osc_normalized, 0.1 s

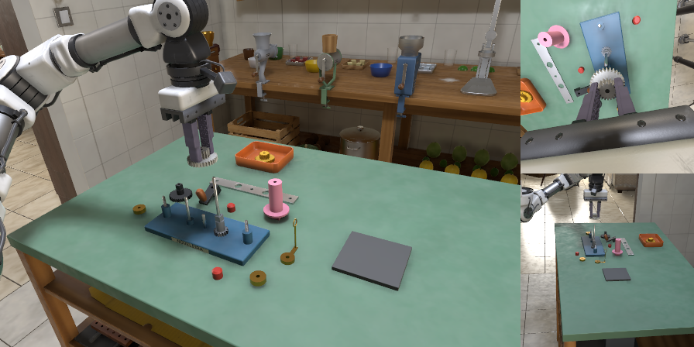R 577 -179 185, 0 0 -100, -98 18 0, 23. Base. Camera 51 -495 458, 82 33 -47, 34 -94 -6

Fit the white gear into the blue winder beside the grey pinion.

[-0.002, 0.024, -0.136, 0.000, 0.000, 0.000, 0.99, 0.000, 0.000, 0.000]
